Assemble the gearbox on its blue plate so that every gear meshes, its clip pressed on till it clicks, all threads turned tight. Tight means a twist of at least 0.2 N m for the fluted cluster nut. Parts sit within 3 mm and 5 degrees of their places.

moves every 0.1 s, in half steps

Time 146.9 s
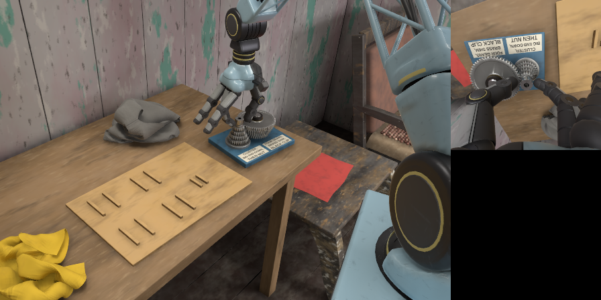C535 R518656517500600500421500439031t500472676i530624657m500526678r470622659e559508443

R500500500500400500500
R500500500500400500500
R501500497500400500500
R502500499498400501500
R500500500498402501500
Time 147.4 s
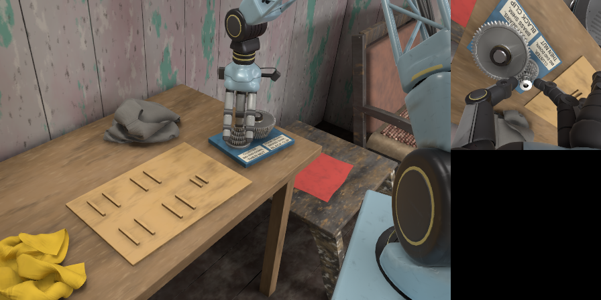C535 R518656517500600500502500400031t500472676i530624657m500526678r470622659e571512447

R500500500498412501500
R500500500501428502500
R500500500501456502500e530514509
R500500500500484500500
R500500500500498500500
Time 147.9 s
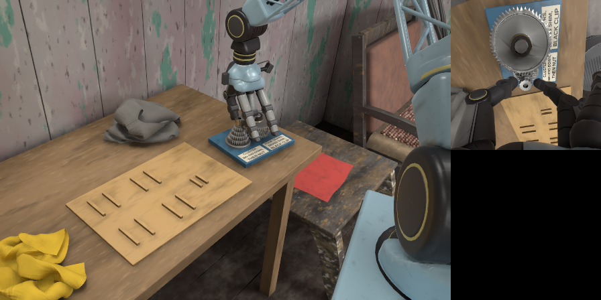C535 R518656517500600500553500415031t500472676i530624657m500526678r470622659e579516450

hold
Rm500499500r500503498
R500500500500502500500t500504500m500495500
R500500500500504500500t500505500
R500500500500508500500m500495500
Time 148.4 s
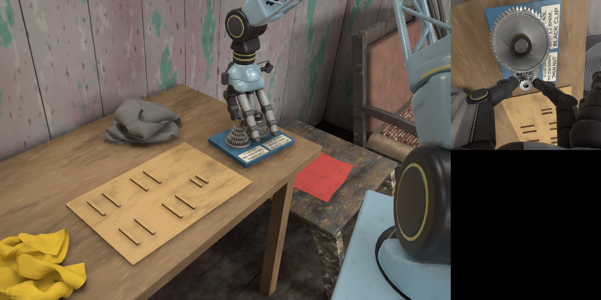C535 R518656517500600500552500415025t500474676i530624657m500523678r470624657e579515450

R500500500500514500500t500505500m500496500
R499500498500526500500t500503499i500499501m500494498r500499501
R499500498500540500500t500506497i500495504m500488495r500494505
R499500498500560500500t500510496i500493506m500482493r500493506
R498498501500582500500i500492506r500492506
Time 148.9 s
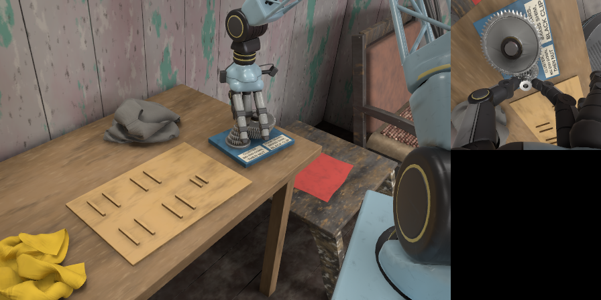C535 R518656517500600500523500403020t500477675i530621660m500520678r470620661e575513448

R498498501500594500500t500511497i500492506m500483494r500492506
R498498501502598499500i500492506r500492506
R498498501501600497500t500510497i500492505r500492505
R498498501499600498500i500492505m500482493r500492505
R498498501500600500500i500492505r500492505
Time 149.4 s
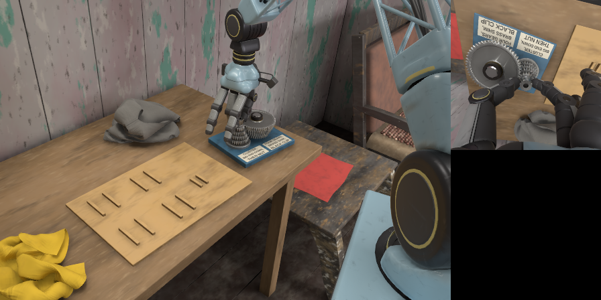C535 R518656517500600500438500422020t500477675i530608669m500520678r470608669e563509445

R499498503502600499500i500492504r500492505
R499498503502602499500i500492504r500492505
R499498503502602499500i500493504r500492504
R501498502502604499500
R499498503502604499500i500495503
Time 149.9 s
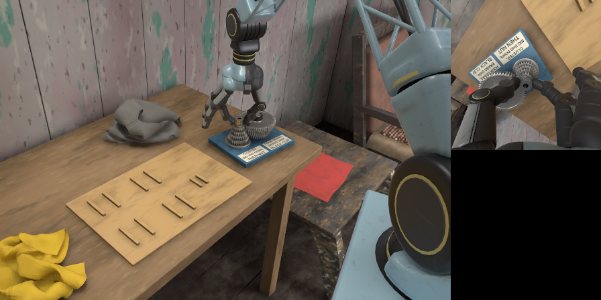C535 R517656517500600500400500504020t500477676i530598675m500520678r470597676e551507440

R502498504500604500500
R502498504500606500500t500510496r500498501
R502500504501606497500
R502500504501604497500
R504498503502604499500
